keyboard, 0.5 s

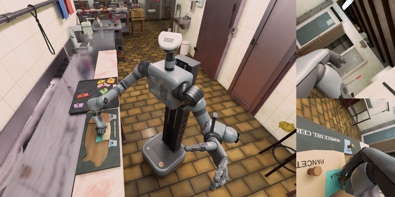R -355 836 574, -32 89 -34, 74 1 -67, 7, tips 16 35 123, 25 58 124, 6 58 124, -14 43 56. L 161 438 189, -88 -17 -44, -46 12 88, 96, tips 17 13 122, 29 -106 123, 6 -107 125, -18 -107 121. Base. Camera 874, -1 66 75, 100 1 0

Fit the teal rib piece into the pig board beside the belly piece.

R> d1 r1 e1 z2 thumb -1 -11 3 index 0 6 2 middle 0 6 2
